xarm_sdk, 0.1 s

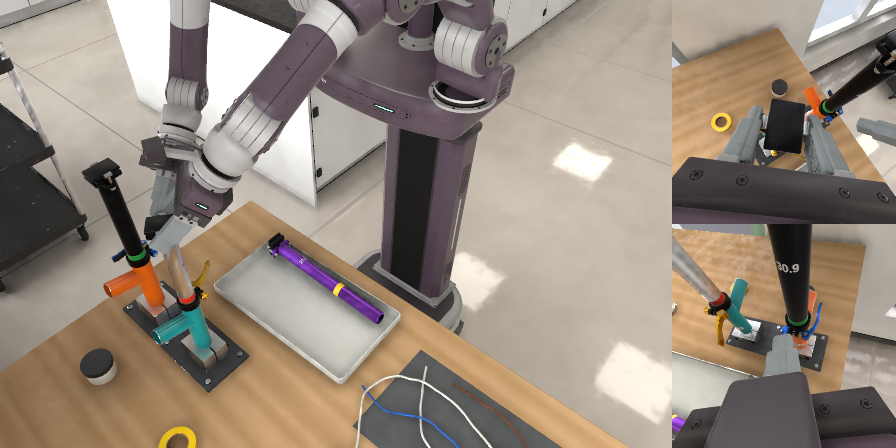R 593 -99 233, 70 32 -64, 42 -91 0, 0. L 662 58 339, 53 -43 -73, -63 -77 0, 48. Base. Camera 899 632 899, -52 -49 -70, -67 74 -3
right.set_servo_cartesian([592.7, -98.9, 232.5, 179.9, -50.3, 25.0])
right.set_gripper_position(0)
left.set_servo_cartesian([661.9, 58.2, 339.5, -179.7, -42.8, -39.5])
left.set_gripper_position(433)
base.move(0.0, 0.0, 0.0)

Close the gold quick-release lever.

right.set_servo_cartesian([591.4, -94.8, 232.7, 179.9, -50.4, 25.0])
left.set_servo_cartesian([660.3, 57.7, 339.9, -180.0, -42.6, -39.4])
left.set_gripper_position(341)
